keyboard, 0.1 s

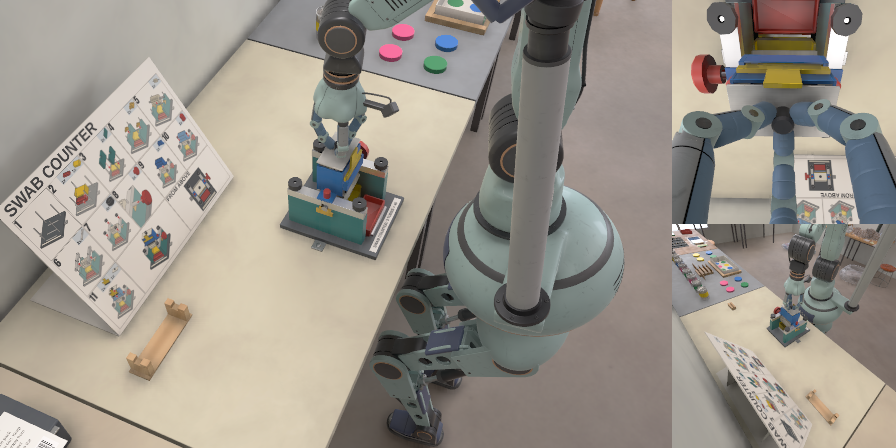R 21 823 874, -1 100 2, -79 0 -62, 12, tips 0 -16 146, 12 7 146, -11 6 146. Base. Camera 1013, 2 77 64, 100 -2 0

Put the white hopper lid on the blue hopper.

> f1 x12
